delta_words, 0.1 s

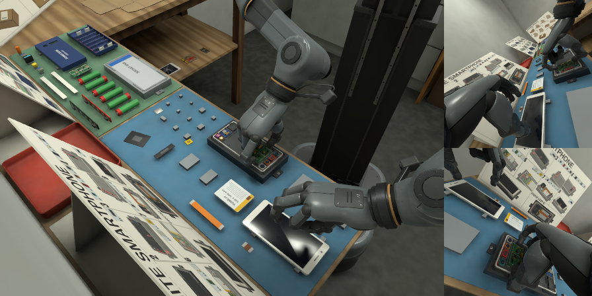R 80 578 509, 1 100 0, -79 0 -61, 27, tips 18 16 108, 27 76 109, 6 44 69, -13 41 62. L 134 530 312, -33 94 8, 91 34 -23, 60, tips 17 -8 124, 27 -84 125, 6 -85 124, -13 -41 67. Camera 604, 0 74 67, 100 1 0

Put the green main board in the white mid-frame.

R open 3t500498500i500502500m500500500r500500500 L right 0 open 1t500501500i500500500m500500500r500500500
